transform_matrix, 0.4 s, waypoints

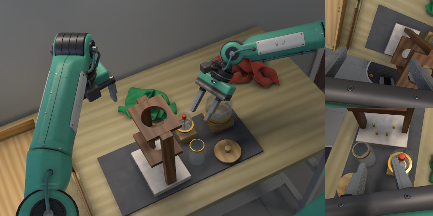R 612 -59 151, -13 68 -72, 98 20 1, 44. L 673 244 356, 0 0 -100, 0 -100 0, 110. Camera 20 429 1179, 52 -31 -79, -58 -81 -6
right matrix: -0.149 0.980 -0.131 0.612 0.708 0.198 0.678 -0.059 0.690 0.008 -0.724 0.151; gripper: 0.044
left matrix: 1.000 0.001 -0.002 0.673 0.001 -1.000 0.000 0.244 -0.002 0.000 -1.000 0.356; gripper: 0.110

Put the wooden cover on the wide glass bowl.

right matrix: 0.078 0.989 0.126 0.513 0.583 -0.147 0.799 -0.119 0.808 0.011 -0.588 0.079
left matrix: 1.000 0.001 -0.001 0.672 0.001 -1.000 0.000 0.243 -0.001 0.000 -1.000 0.357
